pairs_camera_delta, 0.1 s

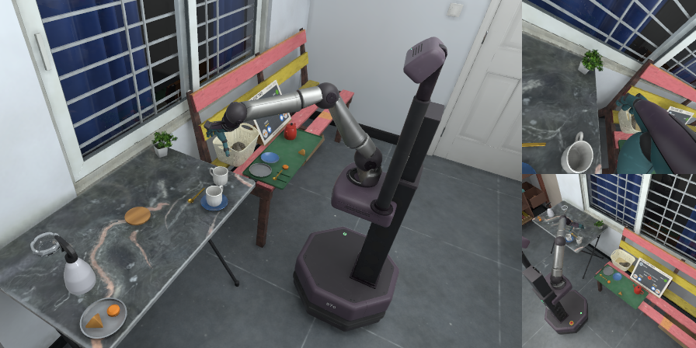R -175 -113 1471, -7 78 62, -55 -55 64, 96, tips 15 -33 110, 21 126 110, 4 127 111, -12 127 107, -30 122 87. Base. Camera 1771, 7 -78 -62

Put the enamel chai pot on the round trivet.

position x=+0 y=+0 z=+0 thumb thumb_x=+0 thumb_y=+0 thumb_z=+1 index index_x=+0 index_y=+0 index_z=+0 middle middle_x=+0 middle_y=+1 middle_z=+0 ring ring_x=+0 ring_y=+1 ring_z=+1 little little_x=-1 little_y=+0 little_z=+0 | base forward=+5 left=-59 turn_left=+0.0
